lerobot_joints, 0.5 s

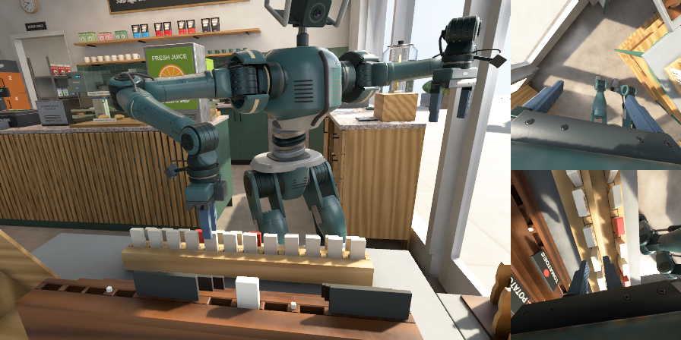R joints 97 98 -118 123 -103 72 -28, 290 -423 103, 0 0 -100, -83 56 0, 26. L joints 98 60 -79 120 -78 103 -118, 374 238 307, 0 0 -100, 0 -100 0, 110. Torso joints 402. Base. Camera 839 -545 414, -87 38 -30, 42 91 -5
{"right_j1.pos": 96.5, "right_j2.pos": 97.6, "right_j3.pos": -118.0, "right_j4.pos": 123.1, "right_j5.pos": -103.0, "right_j6.pos": 72.5, "right_j7.pos": -28.3, "right_grip.pos": 23, "left_j1.pos": 97.6, "left_j2.pos": 59.9, "left_j3.pos": -79.2, "left_j4.pos": 120.4, "left_j5.pos": -77.7, "left_j6.pos": 102.9, "left_j7.pos": -117.7, "left_grip.pos": 100, "t1.pos": 402.0, "forward.pos": 0.0, "left.pos": 0.0, "turn_left.pos": 0.0}

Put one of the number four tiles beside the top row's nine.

{"right_j1.pos": 94.1, "right_j2.pos": 95.7, "right_j3.pos": -120.1, "right_j4.pos": 121.3, "right_j5.pos": -104.5, "right_j6.pos": 68.0, "right_j7.pos": -27.3, "right_grip.pos": 0, "left_j1.pos": 97.6, "left_j2.pos": 59.9, "left_j3.pos": -79.2, "left_j4.pos": 120.4, "left_j5.pos": -77.7, "left_j6.pos": 102.9, "left_j7.pos": -117.7, "left_grip.pos": 100, "t1.pos": 402.0, "forward.pos": -0.2, "left.pos": 0.0, "turn_left.pos": 0.0}
